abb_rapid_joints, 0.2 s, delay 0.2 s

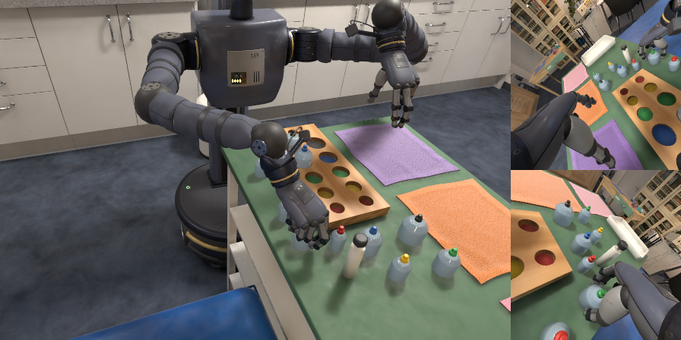R joints 90 16 -83 58 80 -59 11, 718 -43 33, 0 0 -100, 85 53 0, 40, tips 15 16 125, 24 70 126, 6 73 126, -10 40 66, -21 39 59. L joints 100 54 -66 110 76 -97 52, 523 233 189, 0 0 -100, -100 0 0, 96, tips 15 12 123, 23 -106 124, 6 -106 125, -10 -40 66, -21 -39 60. Torso joints 452. Base. Camera 1148 -320 600, -73 27 -63, 30 95 5
T_ROB_R: MoveAbsJ [90.4,16.5,-83.3,57.9,80.1,-59.4,10.9], vmax, fine, tool0;
T_ROB_R: g_MoveTo 40.0;
T_ROB_R: Set_thumb [14.9,16.4,124.6];
T_ROB_R: Set_index [24.3,70.2,126.1];
T_ROB_R: Set_middle [6.1,72.5,125.6];
T_ROB_R: Set_ring [-10.1,40.2,66.1];
T_ROB_R: Set_little [-21.3,39.2,59.2];
T_ROB_L: MoveAbsJ [100.0,53.8,-66.2,110.3,75.9,-96.8,52.5], vmax, fine, tool0;
T_ROB_L: g_MoveTo 96.0;
T_ROB_L: Set_thumb [15.2,12.3,123.0];
T_ROB_L: Set_index [23.2,-105.5,124.3];
T_ROB_L: Set_middle [6.1,-106.2,125.3];
T_ROB_L: Set_ring [-9.9,-39.8,65.9];
T_ROB_L: Set_little [-21.1,-38.9,59.7];
Set_torso [451.6];
Set_base [0.0,0.0,0.0];

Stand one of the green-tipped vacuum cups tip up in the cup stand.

T_ROB_R: g_MoveTo 22.8;
T_ROB_R: Set_thumb [15.7,28.9,123.1];
T_ROB_R: Set_index [23.3,67.2,124.6];
T_ROB_R: Set_middle [6.1,68.5,124.1];
T_ROB_R: Set_ring [-10.2,40.2,63.1];
T_ROB_R: Set_little [-20.8,39.2,56.7];
T_ROB_L: Set_thumb [15.1,12.0,123.1];
T_ROB_L: Set_index [22.6,-105.7,124.2];
T_ROB_L: Set_middle [6.2,-106.2,125.3];
T_ROB_L: Set_ring [-10.0,-39.9,65.9];
T_ROB_L: Set_little [-20.9,-38.9,59.5];
Set_base [-0.1,0.0,0.0];
